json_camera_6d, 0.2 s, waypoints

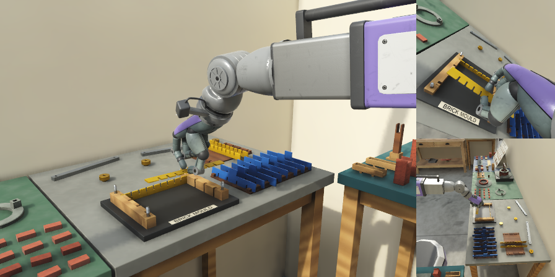R -39 68 706, -2 97 25, -57 -21 80, 0, tips 17 33 105, 19 61 105, 7 32 73, -8 29 66, -17 31 58. Base. Camera 337, -1 -96 -27
{"arm": {"position": [-0.039, 0.068, 0.706], "rotation": [-0.823, 0.124, -0.554, -0.567, -0.213, 0.795], "gripper": 0.000, "thumb": [0.017, 0.033, 0.105], "index": [0.019, 0.061, 0.105], "middle": [0.007, 0.032, 0.073], "ring": [-0.008, 0.029, 0.066], "little": [-0.017, 0.031, 0.058]}, "base": [0.000, 0.000, 0.000]}

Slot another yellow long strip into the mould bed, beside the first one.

{"arm": {"position": [-0.045, 0.086, 0.703], "rotation": [-0.763, 0.136, -0.632, -0.646, -0.195, 0.738], "gripper": 0.000, "thumb": [0.017, 0.036, 0.103], "index": [0.020, 0.055, 0.102], "middle": [0.007, 0.032, 0.073], "ring": [-0.008, 0.030, 0.064], "little": [-0.016, 0.031, 0.059]}, "base": [0.000, 0.000, 0.000]}
